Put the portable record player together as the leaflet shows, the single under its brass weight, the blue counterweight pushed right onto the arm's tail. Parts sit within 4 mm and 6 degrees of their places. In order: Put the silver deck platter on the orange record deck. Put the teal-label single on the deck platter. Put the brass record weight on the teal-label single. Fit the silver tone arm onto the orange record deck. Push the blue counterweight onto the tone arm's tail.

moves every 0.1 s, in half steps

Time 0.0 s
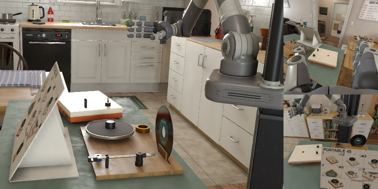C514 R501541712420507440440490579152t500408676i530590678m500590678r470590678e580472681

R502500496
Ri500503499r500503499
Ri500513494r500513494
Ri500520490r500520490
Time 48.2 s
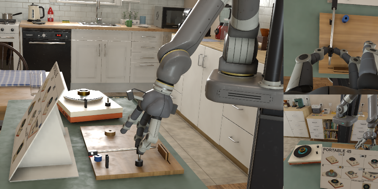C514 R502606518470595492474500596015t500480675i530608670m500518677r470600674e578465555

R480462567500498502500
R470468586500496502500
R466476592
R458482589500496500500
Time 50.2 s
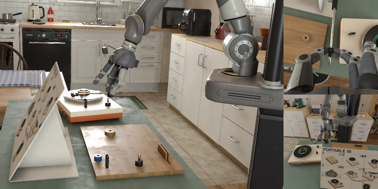C514 R472590618466593485458500591015t500480675i530608670m500518677r470600674e558451617

R490502600
R486506589500498500500
R483510575
R489516547
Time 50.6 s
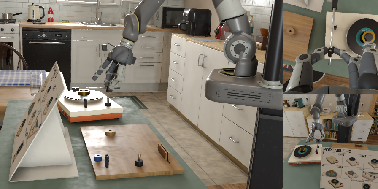C514 R468591639466593483456500590015t500480675i530608670m500518677r470600674e554454626

R497522516
R502522498
R502516496
hold
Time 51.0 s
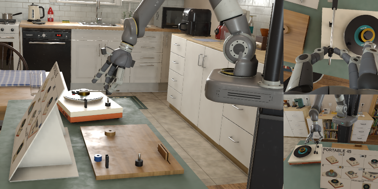C514 R468595641466593484456500590015t500480675i530608670m500518677r470600674e551456628

R502504498500500502500
hold
hold
hold
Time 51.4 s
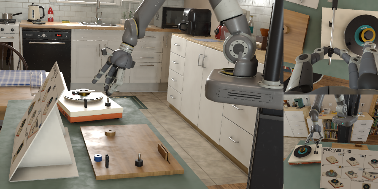C514 R468596641465592483456499590015t500480675i530608670m500518677r470600674e551456629

hold
R500500496
R502498496
hold
hold
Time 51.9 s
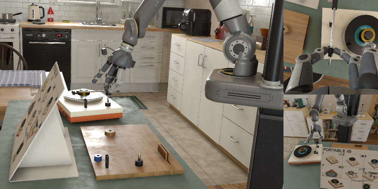C514 R468595641465592484456499590015t500480675i530608670m500518677r470600674e551456629

hold
R500508496500494496500
R500514494500492494500
R500520494500494498500
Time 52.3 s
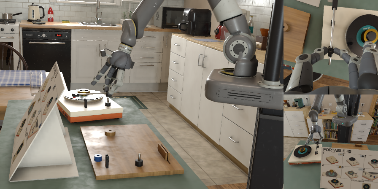C514 R468597641468593482452501588015t500480675i530608670m500518677r470600674e549457629

R500520496500498500500
R502514498
hold
hold
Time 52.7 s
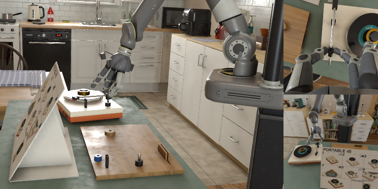C514 R468600641469593482452501588015t500480675i530608670m500518677r470600674e547458630

hold
R500508498
R500518498t500526488m500463481r500499500
R500520498502500498500
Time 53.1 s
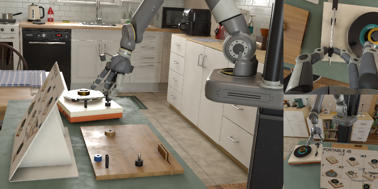C514 R468602641469593482452501588015t500480675i530608670m500518677r470599675e546459631

R500518498
R500510496r500497501
hold
Rr500496501
Rt500523489i500499500m500466483r500497501
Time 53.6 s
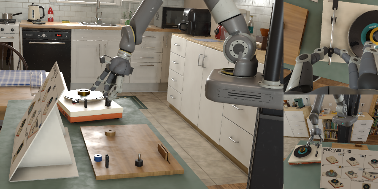C514 R468603641469594483452500588015t500480675i530608670m500518677r470596676e544460631

Rt500519492m500472488r500499501
Rt500507498i500501500m500490497r500501500
Rt500499500i500501500m500501500r500502499
Rt500498500i500500501m500502500
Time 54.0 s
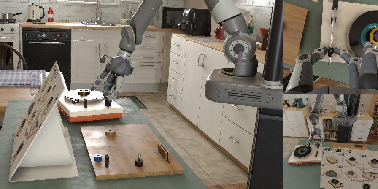C514 R468603641469594483452500588017t500479675i530608670m500519677r470595676e545460631

Rt500498500i500500501m500502500
hold
R502498498t500496500m500503500
R502480498t500493500i500509493m500506500r500513493
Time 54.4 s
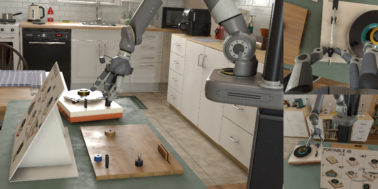C514 R468603641469594483452500588022t500476675i530607671m500522677r470597675e544460631

R501460492500498500500t500495500i500513491m500504500r500516491
R500454462500496500500t500495500i500513490m500505500r500516490
R503460428500494500500i500510492m500503501r500514490
R504472406500490502500r500512491
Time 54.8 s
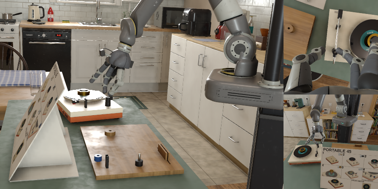C514 R468594633470594482450500586034t500470675i530621660m500527678r470614665e551455625

R505484398498488502500i500504497
R503492394498484502500m500501500r500506495
R503494394498480502500t500499501
R503496394496482502500
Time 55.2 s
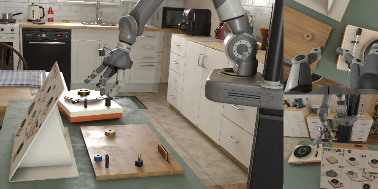C514 R468592613470593478441500581036t500470675i530624657m500529678r470623658e554453618

R503498394498484502500i500501499
R503500392498484502500
R503500392498484502500
R505500394498486502500i500502498
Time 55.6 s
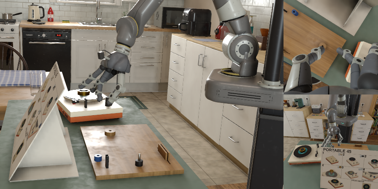C514 R469591586473592472430501572037t500469676i530623658m500529678r470624657e553453612

R505502394498486502500
R503504394496486502500
R501506396496486504500
R503510396498484504500
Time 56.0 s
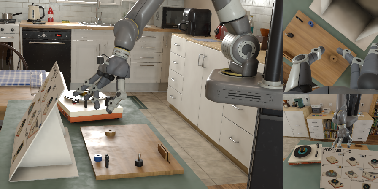C514 R469591563474591468423501564037t500469676i530623659m500529678r470624657e550455605

R503512394498482502500
R503516396496480502500
R503522398496480504500
R502532400496484504500
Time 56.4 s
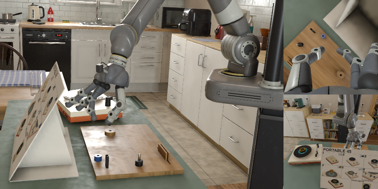C514 R470595539478590463414501551037t500469676i530623659m500529678r470624657e544460597

R502542408498490502500
R503554430498492502500
R501562454498492502500
R499552480498494502500
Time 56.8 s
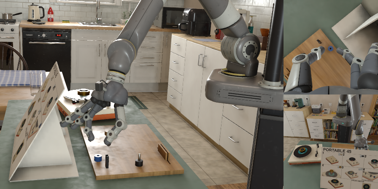C514 R470606523480590460411500545037t500469676i530623659m500529678r470624657e535469589

R500534496
R502516502
hold
hold
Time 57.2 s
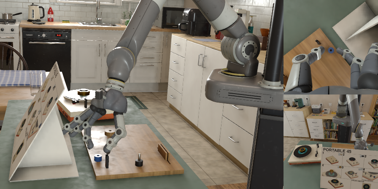C514 R470610523480589459410500544037t500469676i530623659m500529678r470624657e531472590

hold
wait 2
R500504500
hold
hold
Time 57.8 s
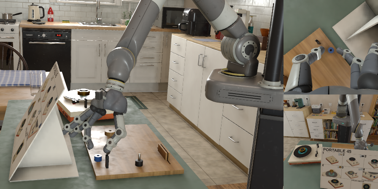C514 R470610523480589459410500544037t500469676i530623659m500529678r470624657e531472590

R500502500
hold
R500504500t500505500i500502498m500496500
R500518502t500512500m500488500
R498534502t500504499i500501499m500495499r500499501
R498536502t500503500i500502498m500498500r500501500
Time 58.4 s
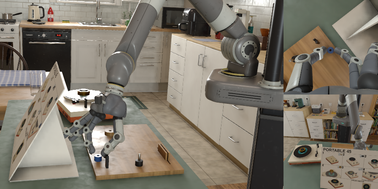C514 R470615523480589459410500544023t500475676i530622660m500522678r470624657e528474591

R500528502t500501500m500499500
R500516500t500505499i500502498m500494499r500498501
Rt500508498i500499501m500489497r500493506
Rt500509497i500494504m500488496r500493506
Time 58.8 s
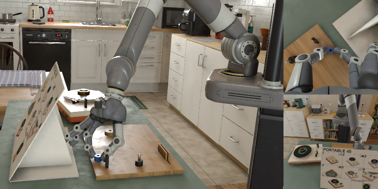C514 R470618523480589459410500544019t500477676i530620661m500520678r470621660e526477591

R498506500i500492506r500492506
Ri500492506m500489496r500492506
Ri500492505r500492506
Ri500492505r500492505
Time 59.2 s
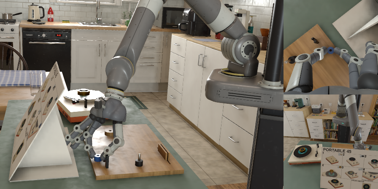C514 R470618523480589459410500544018t500478675i530609669m500519678r470612667e526477591

Ri500492505r500492505
R500504500i500492505r500492505
R500498500i500492504r500492505
R500490500502500502500i500495503r500492504
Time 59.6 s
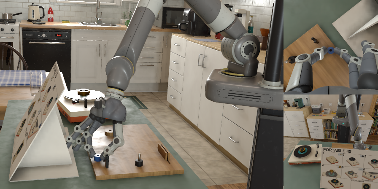C514 R470617523480589459410500544018t500478675i530600674m500519678r470602673e526476591

R500466500505492508500t500506498i500496502m500491497r500494503
R502444504511484515500t500504499m500494498
R501426508515480519500t500503499i500502499m500495498r500502499
R499420512517478521500i500504497r500505497
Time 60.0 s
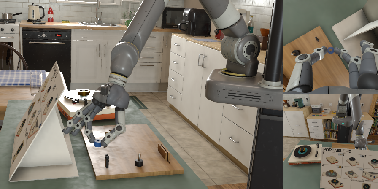C514 R470603525474590464406486532019t500478675i530599675m500520678r470599675e536468588

R499426520519476521500t500504499m500493498
R498436526519476521500t500505499i500501499m500492498r500501499
R498446534517476521500t500506498i500498501m500491497r500497502
R497452542517476523500t500507498i500496502m500490496r500495503
